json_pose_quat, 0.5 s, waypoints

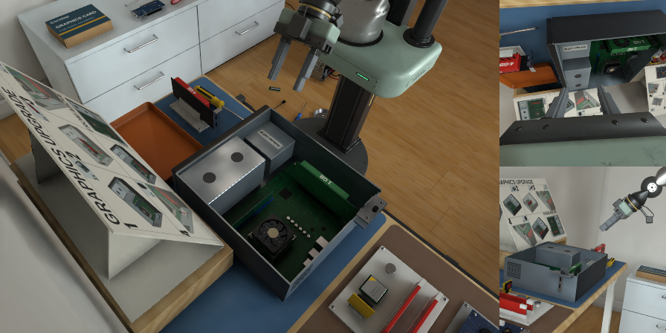R 497 114 207, 64 16 -75, -10 99 13, 50. Camera 961 449 693, -44 -39 -81, -71 70 5
{"arm": {"position": [0.497, 0.114, 0.207], "rotation": [0.343, -0.024, 0.936, 0.078], "gripper": 0.050}}

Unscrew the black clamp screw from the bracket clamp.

{"arm": {"position": [0.513, 0.204, 0.204], "rotation": [0.260, 0.254, 0.910, 0.200]}}
